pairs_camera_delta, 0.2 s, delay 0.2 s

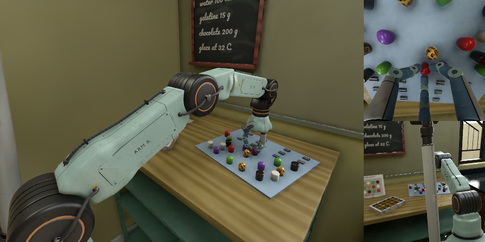R 307 113 778, 4 92 39, -12 -38 92, 20, tips 0 -15 147, 17 10 147, -17 10 147. Base. Camera 454, -3 -92 -39

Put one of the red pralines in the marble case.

position x=+0 y=-7 z=-3 grip=-16 thumb thumb_x=+0 thumb_y=+5 thumb_z=-3 index index_x=-4 index_y=-2 index_z=-2 middle middle_x=+5 middle_y=-2 middle_z=-3
